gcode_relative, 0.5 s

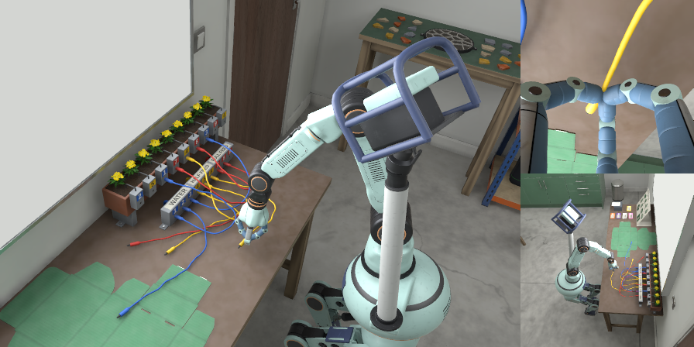R 353 136 45, 4 13 -99, -96 28 0, 0, tips 0 -13 132, 5 1 133, -5 3 133. Base. Camera -55 1090 1228, 29 -70 -65, -89 -44 8

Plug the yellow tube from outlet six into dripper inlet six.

G91 G1 X31.2 Y-87.6 Z63.3 A1.8 B-0.7 C-18.6 S8.2
M100 (thumb) 0.0 1.9 -1.5
M100 (index) -2.5 -1.3 -3.0
M100 (middle) 2.2 -1.6 -3.0
